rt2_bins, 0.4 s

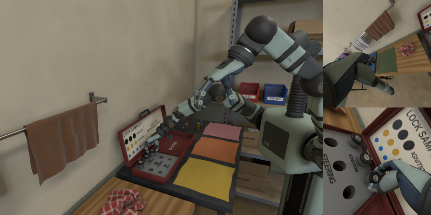R 650 -274 54, 3 -1 -100, 99 -16 3, 26, tips 13 18 104, 20 57 106, 6 56 105, -8 36 47. L 520 213 472, 0 0 -100, -100 0 0, 81, tips 13 10 103, 18 -89 104, 3 -89 105, -11 -90 102. Base. Camera 734 672 616, -14 -94 -30, -99 16 -2

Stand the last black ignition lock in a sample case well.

0 128 128 128 128 128 128 128 128 115 129 129 138 129 128 139 129 128 127 130 128 128 128 128 128 128 0 128 128 128 128 128 128 128 128 128 128 128 128 128 128 128
